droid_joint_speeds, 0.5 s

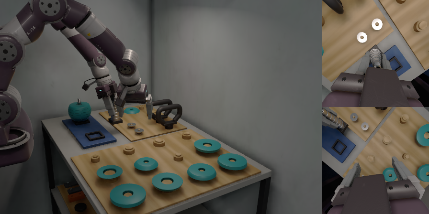R joints 10 14 21 101 36 37 -88, 486 -180 174, 27 32 -91, 77 -64 0, 94. L joints -10 30 14 100 27 25 -62, 503 64 102, 20 -23 -95, -76 -65 0, 33. Torso joints 680. Base. Camera 16 -1146 579, 48 81 -33, 86 -51 1

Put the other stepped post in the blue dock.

[0.00, 0.01, 0.00, 0.00, 0.00, 0.00, 0.00, 0.00, -0.40, -0.16, 0.12, 0.26, 0.12, -0.29, 0.22, 0.79, 0.000, 0.000, 0.000, 0.000]
